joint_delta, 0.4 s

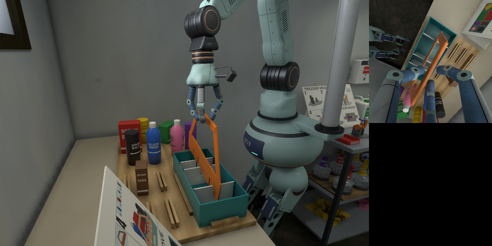R joints -23 12 109 5 52 20, 398 193 272, -1 11 -99, 100 -1 -1, 29, tips 0 -22 147, 19 11 146, -19 11 146. Torso joints 303. Base. Camera 616 726 455, -27 -90 -33, -96 29 0

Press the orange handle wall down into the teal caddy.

R500500500500500500490t500506500i496498500m504498500 B500500500
